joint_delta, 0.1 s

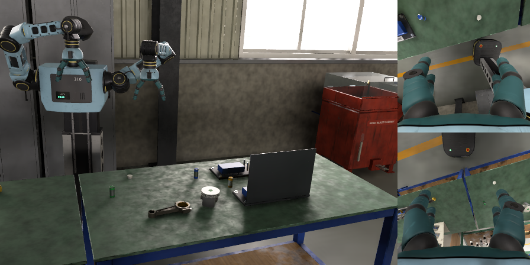R joints 141 2 -95 75 140 -100 -15, 342 65 1288, 0 0 -100, 0 100 0, 112, tips 19 -66 131, 19 66 131, -19 66 131, -19 -66 131. L joints 31 126 -10 118 -51 97 -73, 307 393 1207, 0 0 -100, 0 -100 0, 112, tips 19 66 131, 19 -66 131, -19 -66 131, -19 66 131. Torso joints 738. Base. Camera 2030 439 1594, -95 11 -31, 9 99 5

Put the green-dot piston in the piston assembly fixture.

R499497499496500499499500 L499499499498499500499500 B488536476
